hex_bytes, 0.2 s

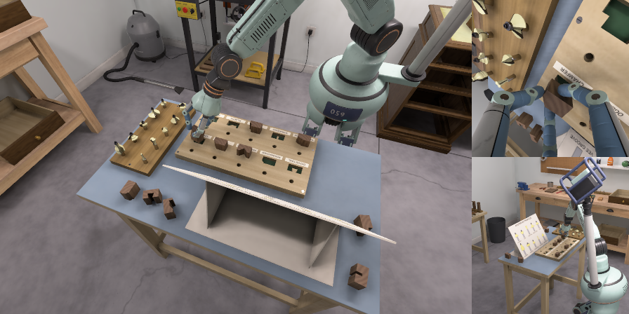R -141 560 548, -45 88 -16, 85 36 -39, 25, tips 0 -19 145, 20 10 146, -18 9 146. Base. Camera 612, -1 79 61, 100 1 0

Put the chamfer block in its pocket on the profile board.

7F581282278D85B7CBECE800800800800800800800800800800800800
